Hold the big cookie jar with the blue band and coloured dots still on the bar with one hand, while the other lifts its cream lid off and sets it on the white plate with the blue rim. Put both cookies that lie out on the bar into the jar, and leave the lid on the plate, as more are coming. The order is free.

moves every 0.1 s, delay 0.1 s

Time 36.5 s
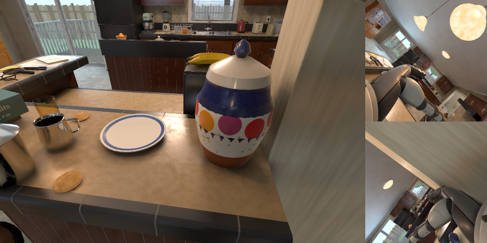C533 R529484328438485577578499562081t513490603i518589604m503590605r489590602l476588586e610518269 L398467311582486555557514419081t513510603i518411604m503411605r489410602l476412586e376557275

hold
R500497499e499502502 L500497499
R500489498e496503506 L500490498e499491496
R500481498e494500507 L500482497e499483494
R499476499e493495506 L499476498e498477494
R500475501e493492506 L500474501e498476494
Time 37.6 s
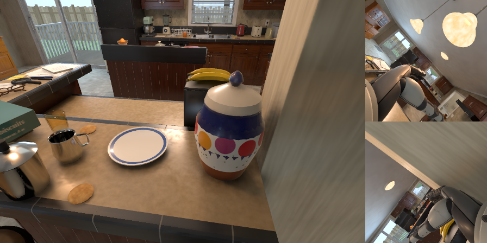C533 R529483331438485577578499563081t513490603i518589604m503590605r489590602l476588586e606529278 L399466315582486555557514419081t513510603i518411604m503411605r489410602l476412586e375556275

R500497500e498501503
Re499501501
L500499499
hold
hold
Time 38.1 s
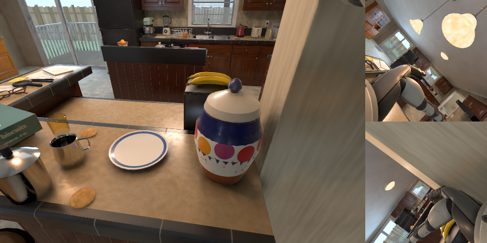C533 R529484331438485577578499563081t513490603i518589604m503590605r489590602l476588586e605532279 L399468314582486555557514419081t513510603i518411604m503411605r489410602l476412586e376557275

hold
Li501500500r500511501l500503502
Lm501500500r500539494l501520506
Li502500500m502500500r501552474l505547495
Lr502543458l506552471
Lr502520460l504534461
Lr500504477
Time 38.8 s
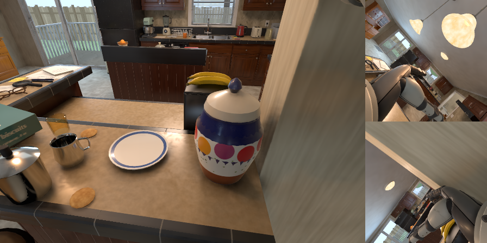C533 R529484331438485577578499563081t513490603i518589604m503590605r489590602l476588586e605532279 L399468314582486555557514419081t513510603i519411604m505411605r491462580l481457583e376557275

Lr500500492l500500486
Lt500499500i500503501m500501500r500500497l500499495
R498503499498502500500 L506502502499501501500t500496501i500507501m500504500
R495509499494504500500 L515505505498503502500t500493501i500510501m500508500
R490516498490506501500 L528509510496506503500t500491501i500511500m500510500
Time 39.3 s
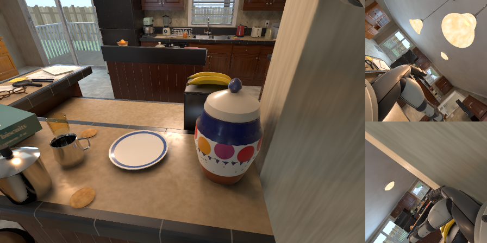C533 R529485331439486578579499562081t513490603i518589604m503590605r489590602l476588586e604532280 L400468315583487555556514418081t513509604i520414605m505412605r491466556l482467551e376557275

R486523496486509501500e480480516 L540513514494509504500t500489501i500510500m500511500
R485527495486511500500e480471513 L544514514493509505500t500489500i500509500m500511500
R487528493488512498500e480471511 L541513512493506505500t500490500i500505500m500507500
R487527492489511498500e483461504 L538512510494505505500t500497500i500504500m500505500
R488529492491512497500e485438491 L539513510494505505500t500496500m500504500
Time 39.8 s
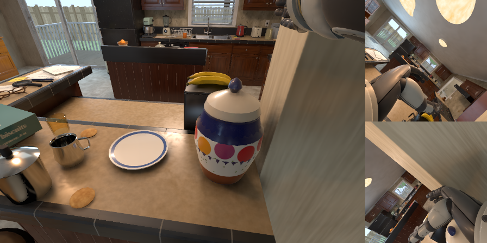C533 R523498329453504588588511546081t513490603i518589604m503590605r489590602l476588586e595521287 L420475321590499544544508411054t513494605i520429605m505427605r491466556l482467551e376556275

R491533491494513496500e478424481 L542514510492504506500t500495500i500503500l501500499
R493536489495514495500e466427481 L545515510492502506500t500501500i500501500m500501500
R496538489496514496500e456442487 L545516509492501506500t500501500m500501500e492469495
R499538490498513496500e451457493 L543517509491500507500t500501500i500499500e503474512
R500539491500512496500e447470499 L544518510491499507500t500499500e516482532
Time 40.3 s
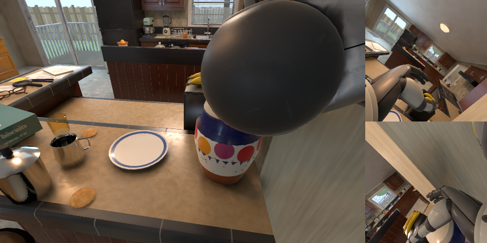C533 R519516324477516596597509522081t513490603i518589604m503590605r489590602l476588586e579486280 L444483326591515538538500408048t513492605i520432605m505431605r491466556l482467550e372544273

R501544491500512497500e442483506 L552522510490499508500e529485549
R503550490500512498500e441496512 L558526510488497510500
R505552491499510500500e446506515 L560529509489495511500
R507553494497507503500 L560531509490495512500
R508552497495504505500 L560533508491495512500e552481540
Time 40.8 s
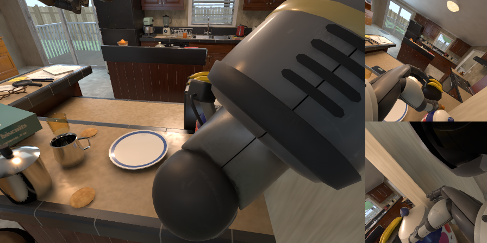C533 R521541319499516599600503501081t513490603i518589604m503590605r489590602l476588586e549479284 L472497331585537537544489411047t513491605i520431605m505431605r491466555l482467550e389534297

R509552500492501507500 L559535508493494512500e546475529
R509546502490497508500 L555536508496494512500e542470520
R509539503489495508500 L550535507499494512500e544477518
R508532504489494507500 L542531507501495511500e543490517
R507526505490495507500 L535526507502497509500e537498513
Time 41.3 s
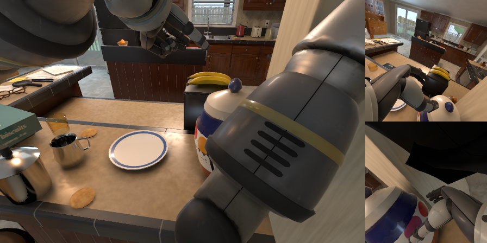C533 R526568319496530595599516499081t513490603i518589604m503590605r489590602l476588586e549495295 L502516335570559541556491417047t513491605i520431605m505431605r491466555l482467550e415522313

R504518504492496505500 L524519505502498506500
R502512502495497503500 L514512503502499503500
R501506500 L506506501501499502500
R500502500 L502502500
hold
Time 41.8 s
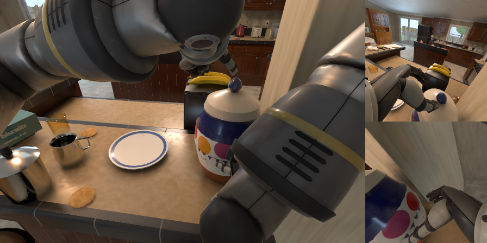C533 R528577320487540591597524504081t513490603i518589604m503590605r489590602l476588586e556498296 L514526338562564545559500420047t513491605i520431605m505431605r491466555l482467550e428521317

hold
hold
Rt500498499i500503498m500501499
Rt500491496i500510495m500507497r500504498l500501499
Rt499485491i500514492m500511493r500511494l499506496
Rt498484489i500517488m500517489r500514491l499511491
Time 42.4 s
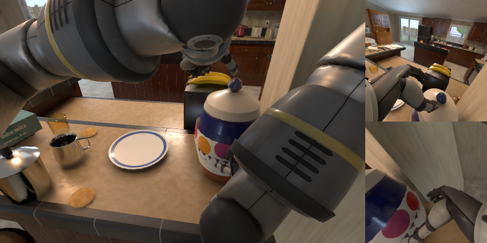C533 R528577320487540591597524504081t513485601i518594602m503593604r489592601l477588586e556498296 L514526337561565545559500420047t513491605i520431605m505431605r491466555l482467550e429521317

Rt500487490i500513490m500512491r500514490l499514488
Rt500493493i500508493m500510492l498513487
Rt501496496m500505495r500508494
hold
R500500501 L501500500
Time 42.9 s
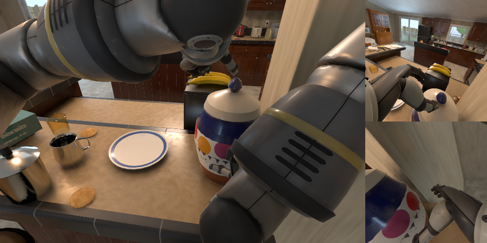C533 R528577320487540591597524504081t512469589i518610590m503610591r489609590l474604572e556498296 L514526337561565545559500420047t513491605i520431605m505431605r491466555l482467550e429521317

R501499506499497500500m500501500e510500499 L504505503
R502499511499493500500l500501498e518500497 L509511507
R502499516500491500500e523503496 L514516510500501500500
R500499519500491500500e526506496 L517519511
R499499517500494500500e521507497 L514517510
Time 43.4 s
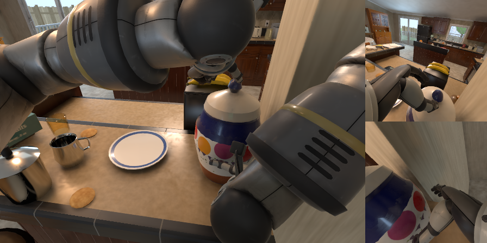C533 R528577326478541589596524513081t512469589i518610590m503611591r489611588l475604572e563498295 L518531341562565545559500419047t513491605i520431605m505431605r491466555l482467550e431524318

R498500512e512507500 L511513508
R497500508 L508510506
R498500507 L505508505
R499500504 L503505502
hold
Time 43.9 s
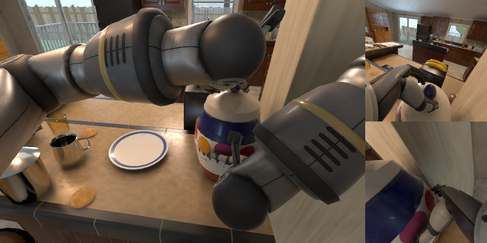C533 R527577332475541588596524517081t512469589i518610590m503611591r489611588l475604572e568501294 L523537344562565545559500419047t513491605i520431605m505431605r491466555l482467550e435528319

hold
L500500500
Rt500501501i500498501m500498501r500498502l501498503 Li500501500m500501500
Rt500504504i500495504m500495504r500494504l502495506 Lt500496500i500505500m500505500
Ri500495504m500495504r500494505
Rt500504504i500496504m500495504r500494504l501496505 Lt500496500i500505500m500505500
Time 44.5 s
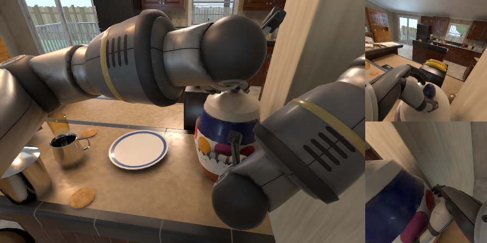C533 R527577332475541588596524517081t512471591i518607592m503608593r489608591l476601575e568501294 L524537344562565545559500419043t513490605i520434605m505434605r491466555l482467550e435528319

Rt500503502i500495504m500495504r500495504l500495504 Lt500496500i500505500m500505500
Rt500502502i500495504m500495504r500494504l500495504 Lt500496500i500505500m500505500
Rt500502501i500499500m500495503r500495504l500495504 Lt500496500i500505500m500505500
Rt500503502m500495503r500495503l500495504 Lt500495500i500505500m500505500
Rt500504502m500495503r500495503l500494504 Lt500495500i500506500m500505500
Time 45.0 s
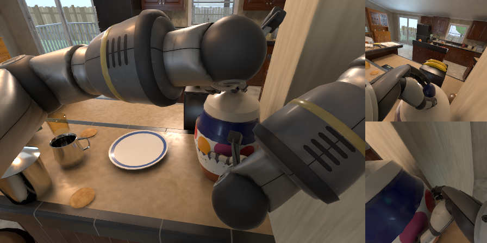C533 R527577331475541588596524516081t513475595i518604595m503601599r489600597l477591583e568501294 L524537344562565545559500419030t513484605i520441605m505441605r491466555l482467550e435528319

Rt500504503m500498502r500494503l500494504 Lt500495500i500506500m500501500
Rt500501500i500498501m500499500r500499500l500505496 Lt500498499i500501499m500501499
Rt500501500i500497502 Lt500494499i500502499m500502499r500500499l500500499
Rr500503499 Lm500503499r500500497l500500498
Rt501501501i500496503m500497501r500500501l499503498 Li500503499m500504499
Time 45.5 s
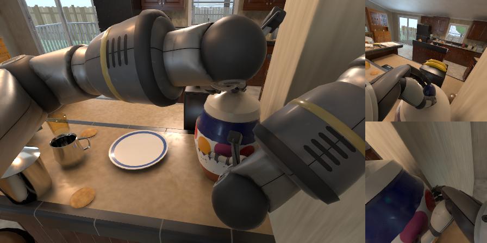C533 R527577331475541588596524517081t512478596i518604594m503600599r489596598l477590584e568501295 L524537344562565545559500419026t513482605i520443605m505443605r491466555l482467549e435528319

Rr500499501 Ll500500498
Lr500499498
hold
Lt500493498i499504499
Lt501487497i499507499m500506498r500500499l500499499
L500499501t501479494i498510498m500510497r500500498l501499498
L500494501t502477493i498511497m500511496
L500489500i498511497r500500498l500499498
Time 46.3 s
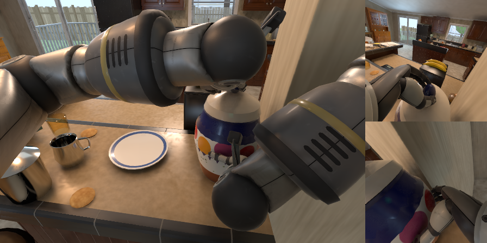C533 R527577331475541588596524517081t512478597i518604595m503599600r490595599l476592583e568501295 L524537344562565545559500419024t513481604i520445605m505444605r492465551l482466546e435528320

L500487500t503477493m500512496r500499498
L499488500t503476492i499512496m499512495l500500498
L499492501t504473490i498513495m499514494r500499498l500500498
hold
hold
